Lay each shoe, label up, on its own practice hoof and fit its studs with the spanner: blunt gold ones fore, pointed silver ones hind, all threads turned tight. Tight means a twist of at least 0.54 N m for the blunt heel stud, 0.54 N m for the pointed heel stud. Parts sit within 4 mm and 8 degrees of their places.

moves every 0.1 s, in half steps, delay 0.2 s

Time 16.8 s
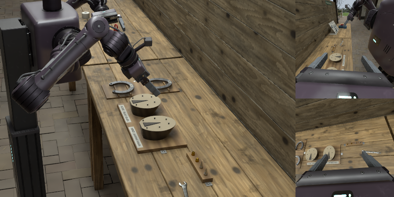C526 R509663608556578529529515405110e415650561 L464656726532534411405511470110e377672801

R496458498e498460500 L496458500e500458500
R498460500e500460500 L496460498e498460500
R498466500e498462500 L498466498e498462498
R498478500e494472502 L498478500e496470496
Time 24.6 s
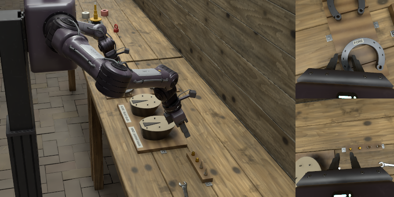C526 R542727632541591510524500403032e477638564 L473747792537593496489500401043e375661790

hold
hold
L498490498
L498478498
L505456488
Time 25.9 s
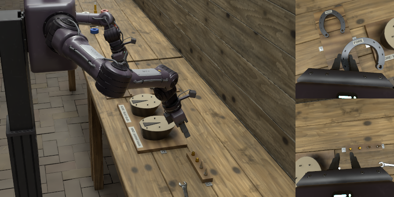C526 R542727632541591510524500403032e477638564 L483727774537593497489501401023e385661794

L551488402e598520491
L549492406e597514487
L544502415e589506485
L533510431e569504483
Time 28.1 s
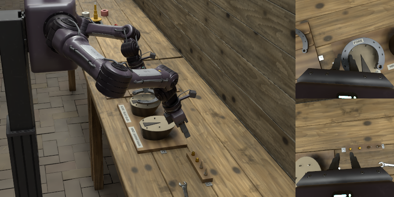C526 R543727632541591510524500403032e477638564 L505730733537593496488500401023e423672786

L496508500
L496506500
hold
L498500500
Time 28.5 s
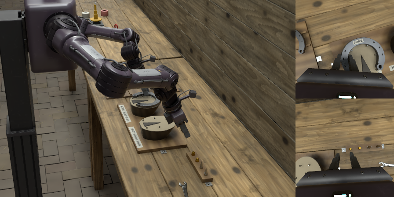C526 R542727632541591510524500403032e477638564 L505733733537593495488500401023e421672785

hold
hold
L498502500500500500521
hold
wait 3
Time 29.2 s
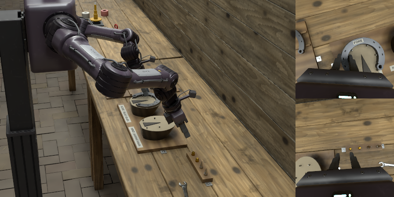C526 R542727632541591510524500403032e477638564 L505734733537593495487500401023e421672785

hold
hold
hold
L496494496
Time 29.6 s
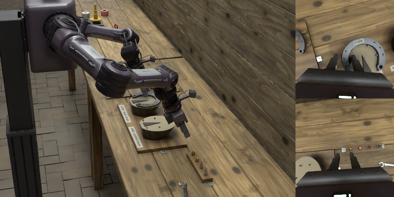C526 R542727632541591510524500403032e477638564 L505734733537593495488500401043e421672785

L496480496
L496462506
L495452518e513472517
L497458538500498498500e502460530
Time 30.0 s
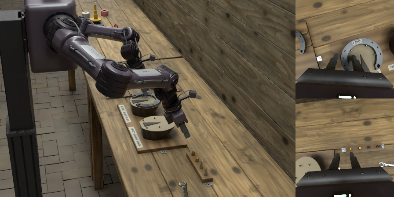C526 R543727632541591510524500403032e477638564 L505731732537593495487500401044e422672785

L501478564
L504496586500498498500
L509504602500498498500
L510508610500498496500
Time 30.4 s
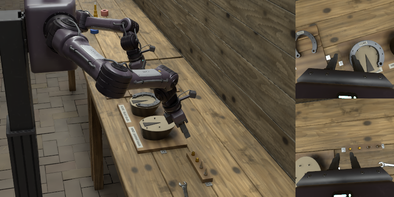C526 R542727632541591510524500403032e477638564 L505724743538592496489500401044e421665791

L510510612500498496500
L510510610500498496500
L510510608500498498500
L510508610500496498500
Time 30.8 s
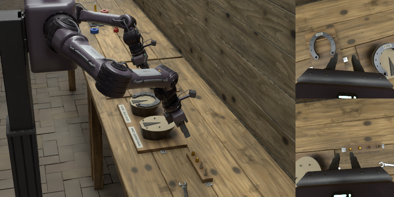C526 R542727632541591510524500403032e477638564 L508726767540591496490500400044e411658797

L510508610500496496500
L511512601
L517520589500498496500
L519528563
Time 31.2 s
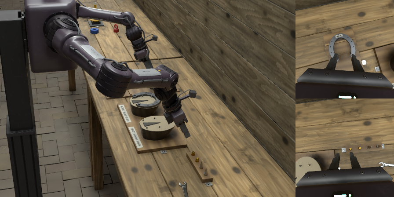C526 R542727632541591510524500403032e477638564 L511729791542591496492499400044e408653800

L519534535502498498500
L517528513
L510518501
L504506500
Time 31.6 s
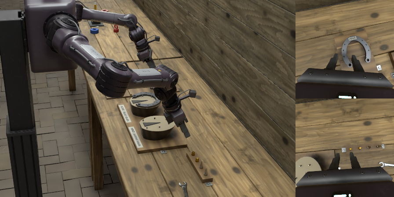C526 R542727633541591510524500403032e477638564 L515734803544590496493499400044e411655798

hold
L498498498
hold
hold
hold
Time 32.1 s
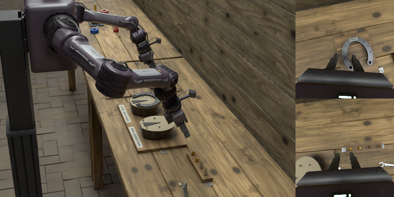C526 R542727632541591510524500403032e477638564 L517737803544590497494500400044e413657797

L502508500500500504500
L508516499500498506500
L514526497501498508500
L516532497501500508500
L514530497500500506500
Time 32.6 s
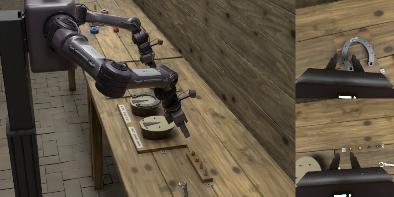C526 R542727632541591510524500403032e477638564 L518740803541591497494500400044e416658796

L508524499
L504514500
L502506498
L500502498
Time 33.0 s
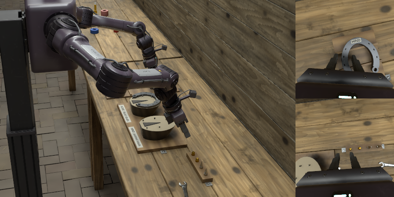C526 R543727632541591510524500403032e477638564 L521746803537593498494500400044e423661793

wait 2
L498498500500500500460
L496498500500500500460
L496498498500500500460
hold
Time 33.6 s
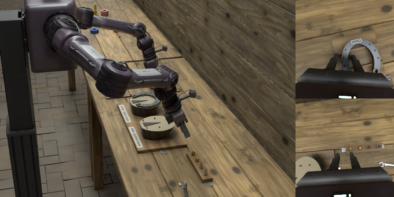C526 R542727632541591510524500403032e477638564 L522747803537593498494500400044e424661792

L498498498500500500460
hold
L498496498
L498484498
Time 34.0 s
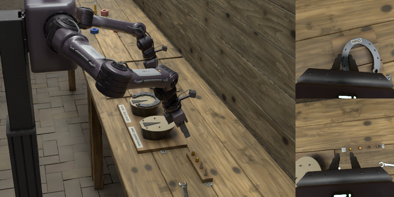C526 R542727632541591510524500403032e477638564 L522747803537593498494500400023e424661792

L498468496
L501446482
L497430462
L498426440
